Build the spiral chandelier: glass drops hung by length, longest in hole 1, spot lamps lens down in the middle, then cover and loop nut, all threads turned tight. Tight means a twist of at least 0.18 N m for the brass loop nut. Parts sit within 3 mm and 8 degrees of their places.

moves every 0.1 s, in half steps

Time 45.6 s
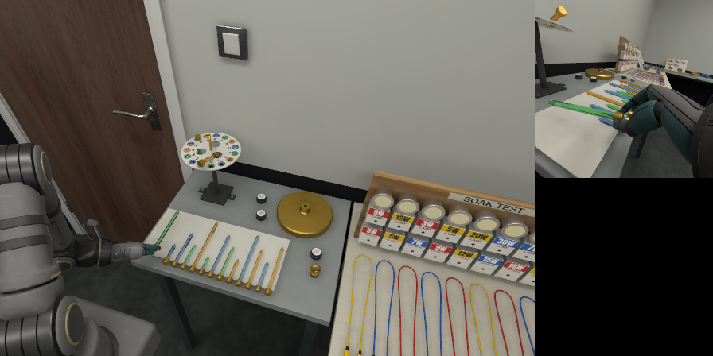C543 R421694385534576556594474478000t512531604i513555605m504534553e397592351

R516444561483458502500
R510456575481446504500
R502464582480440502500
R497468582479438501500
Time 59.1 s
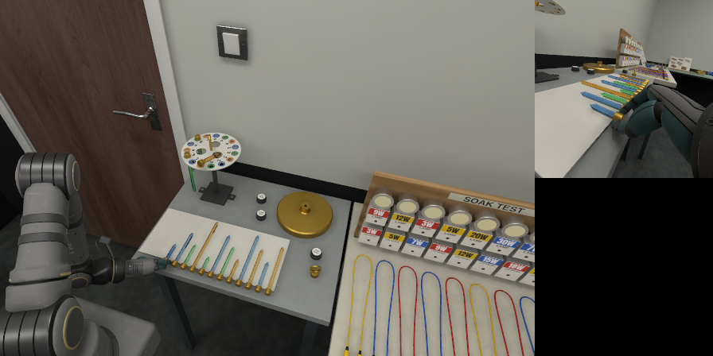C543 R427707381534574558594474478002t513529604i513554605m505534554e400605361

hold
hold
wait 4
R501492501
R503484500
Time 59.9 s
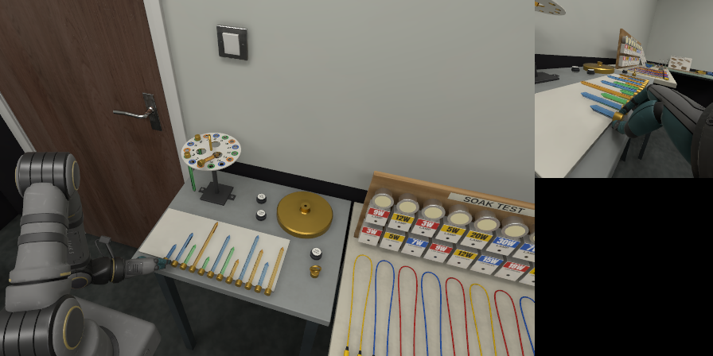C543 R427707381534574558594474478002t513529604i513554605m505534554e400604361

R503474500
R503466500499500499500
R503456506492494491500
R502446511485486484500
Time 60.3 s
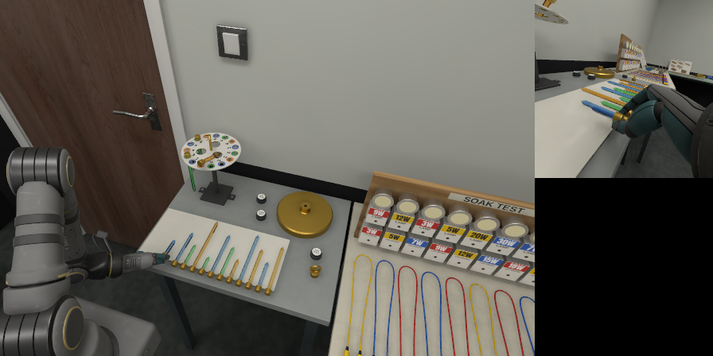C543 R427700381535575557594471481002t513529604i513554605m505534554e401599358

R505436520478480477500
R509428530476476474500
R517416542473472471500
R522406553472468466500
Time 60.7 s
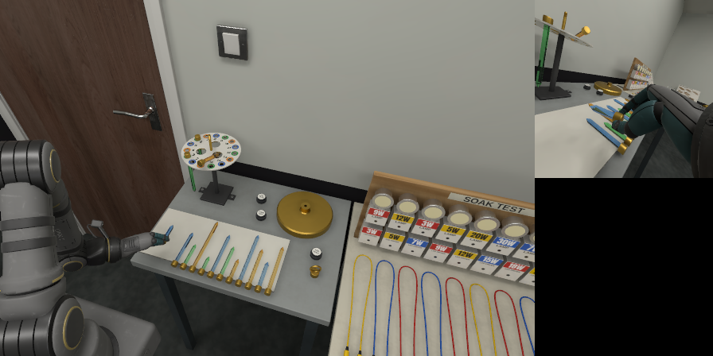C543 R429687387539577551589454501002t513529604i513554605m505534554e402590350

R530398559472464464500
R534396561470464462500
R539394560470464462500
R542396557470464462500
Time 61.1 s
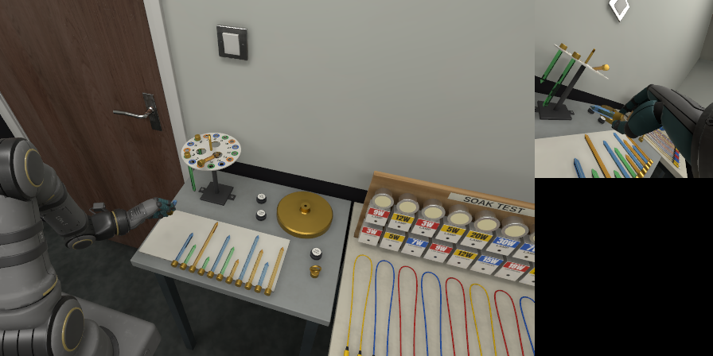C543 R435668397546576546573438530002t513529604i513554605m505534554e406579337

R546398556472462461500
R549400556472462461500
R553406554470462462500
R556412555469464461500
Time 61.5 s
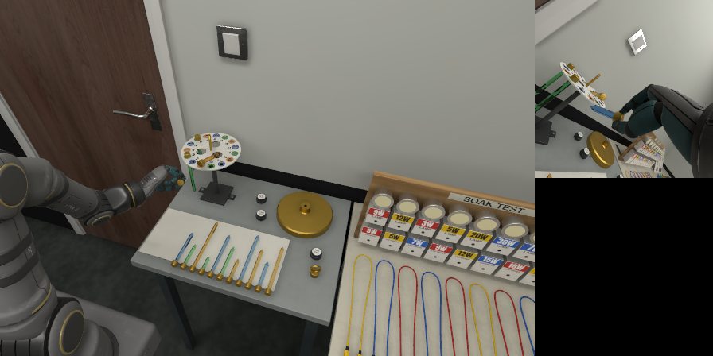C543 R444650407553573544547432556002t513529604i513554605m505534554e410573323

R557420553466462460500
R557428556466462460500
R556442557463462460500
R554454559462464462500
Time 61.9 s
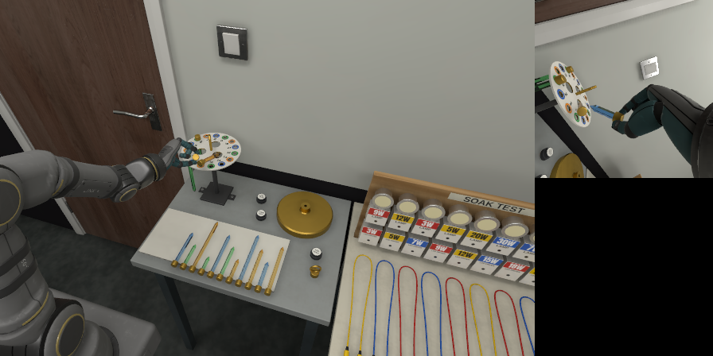C543 R454638417561568541515439578002t513529604i513554605m505534554e412571317

R551470561459464462500
R549482561456464464500
R544496560455464466500
R537506555452464468500
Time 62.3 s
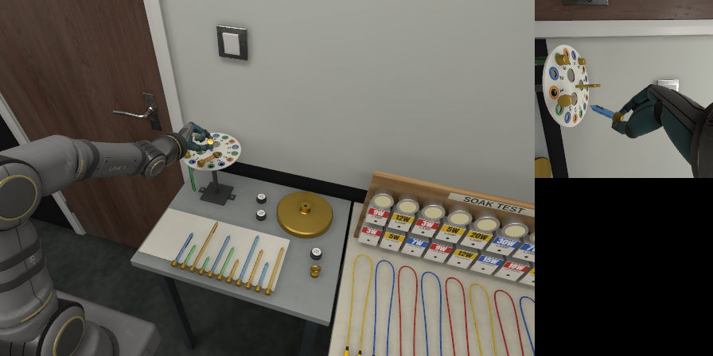C543 R462635428567564538485463591002t513529604i513554605m505534554e414572322

R528518548449466471500
R520526539449468474500
R510524526458474481500
R507518513469482487500
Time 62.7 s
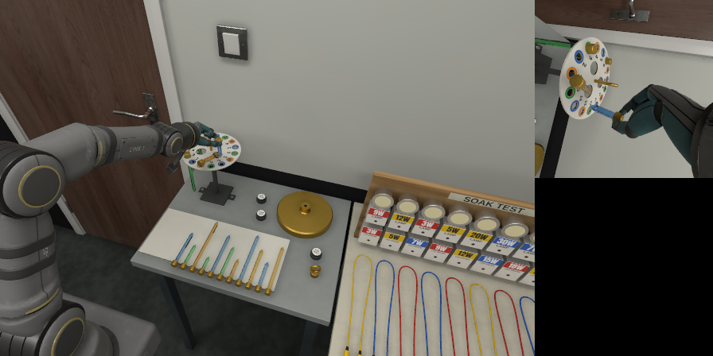C543 R466639434570564531464494593002t513529604i513554605m505534554e417575329

R503510506483490494500
R501506501492494497500
hold
hold
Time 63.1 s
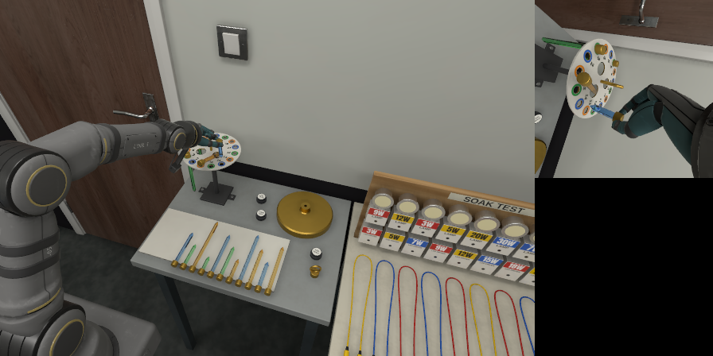C543 R466640435571564530460500592002t513529604i513554605m505534554e419576331

hold
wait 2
R500504500492500500500
R500510500485500498500
R500518500486500499500
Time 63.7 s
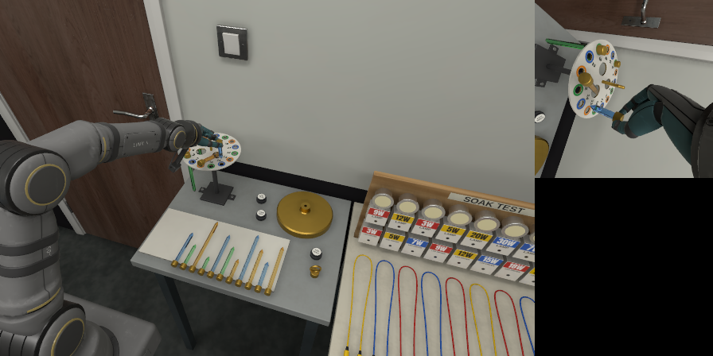C543 R466641435571565528460504592002t513529604i513554605m505534554e417577332

R500524500
R501530499
R500540500
R500556500
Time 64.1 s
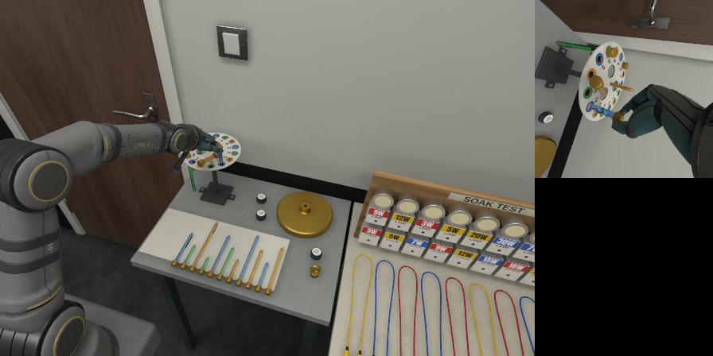C543 R466646434571566526460507592002t513529604i513554605m505534554e418578334

R501570499
R501560499
R501542499
R500522500
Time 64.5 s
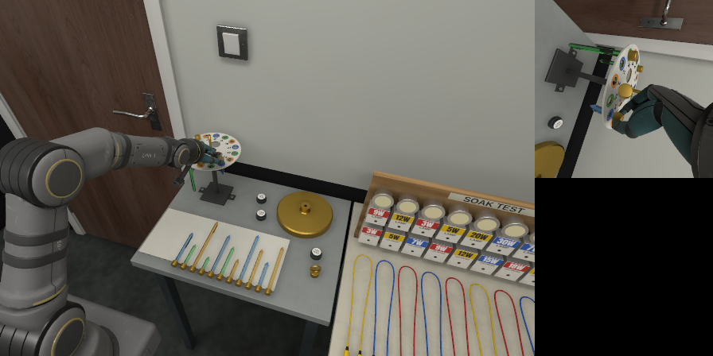C543 R466656434571566526461507592002t513529604i513554605m505534554e420580338

hold
hold
hold
Rt501509497i502490497
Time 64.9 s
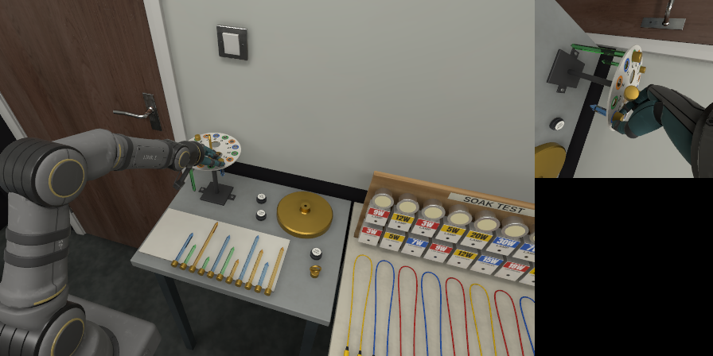C543 R466658434571566526460507592002t513529604i513554605m505534554e420581338

Rt500503499i500497499
Rt500499500i500501500
Rt500499500i500501500
Rt500498500i500501500
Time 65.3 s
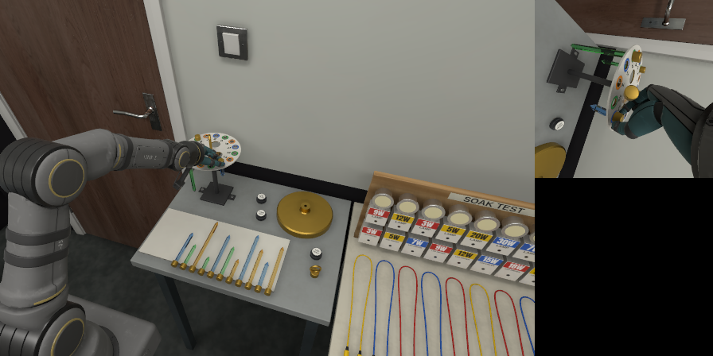C543 R466658434571566526460507592005t513528604i512556605m505534554e420581338

Ri500501500
Ri500501500
hold
R501496499
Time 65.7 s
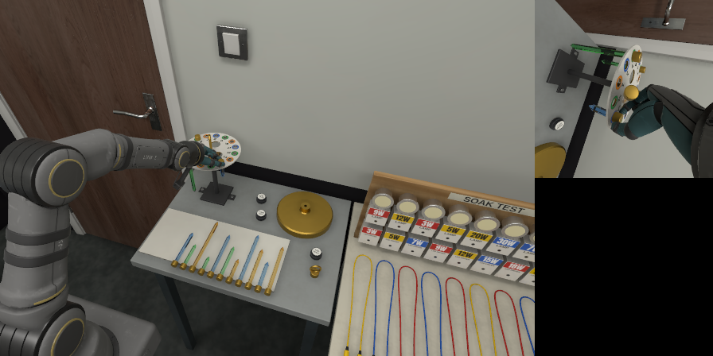C543 R466658434571566526460507592006t513526604i512557605m505534554e420581338

R501486499
R501476499500502500500t500498500m500500501
R500468497513510505500t500497500i500499500m500501504
R500466494524518511500m501501506
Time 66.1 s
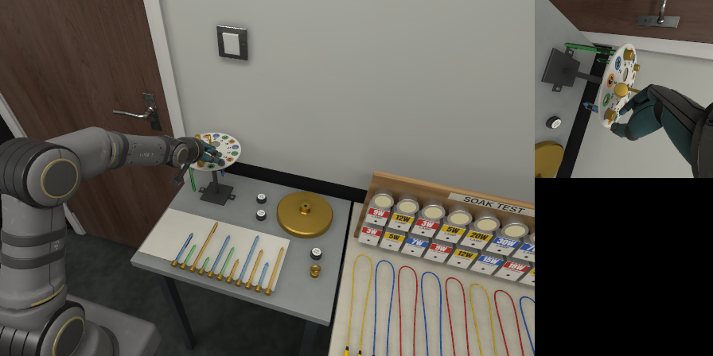C543 R466654434571566526463503593009t512525604i513557605m505534556e418579337

R499468484533526515500t500498501m501502506
R497474476538530517500t500498501
R489484461543538523500m500500502
R482496448547544527500m500500502
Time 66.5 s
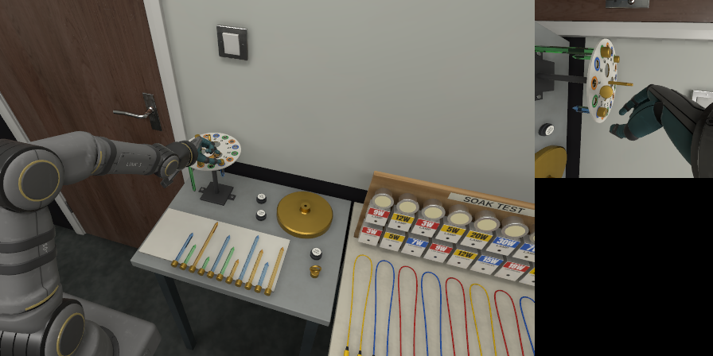C543 R464650429568568528484476596011t512522605i513557605m506535561e415577333

R474512437547548530500m500501501
R469528431545550532500
R462542426541552533500m500501501
R455552425538552533500
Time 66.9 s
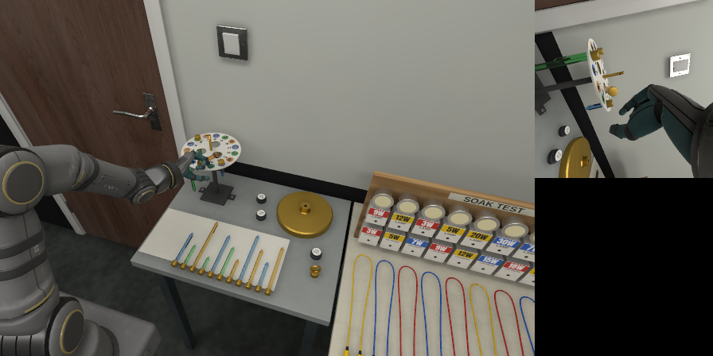C543 R458655417562573528520451585012t512522605i513557605m506536562e412575329

R449562422536550530500
R445568423533550530500
R444572424533550530500e482518536
R442572423533550530500
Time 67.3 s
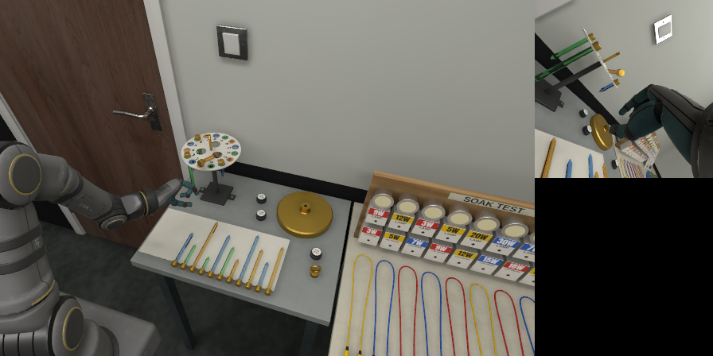C543 R448667403556578526553442561012t512522605i513557605m506536562e408576332

R444574421533550530500
R444574421533548530500
R445574420533548530500
R448574420534550531500
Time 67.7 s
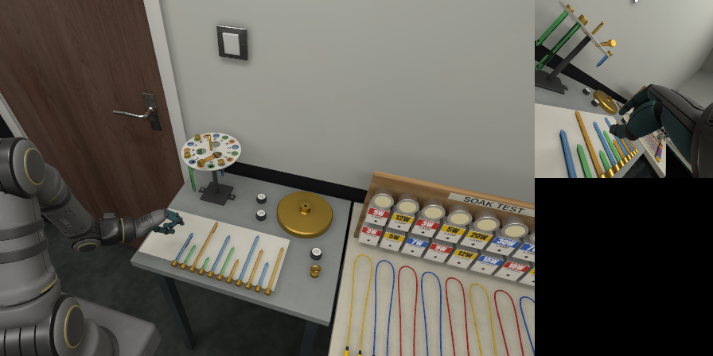C543 R439678390550582527575443534012t512522605i513557605m506536562e403581340

R455572422536550533500
R463568425538550533500
R471564434541550536500
R481558447541548536500
